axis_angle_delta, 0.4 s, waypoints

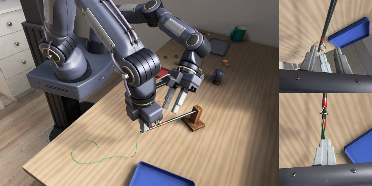R 465 -399 859, 9 11 -99, 79 -61 0, 0. L 528 -309 881, -19 -67 -72, 74 -58 34, 33. Camera 531 -775 1300, -18 76 -63, 96 28 6

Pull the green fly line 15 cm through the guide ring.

right position: 0.8 0.4 0.4
left position: 0.0 0.0 0.0
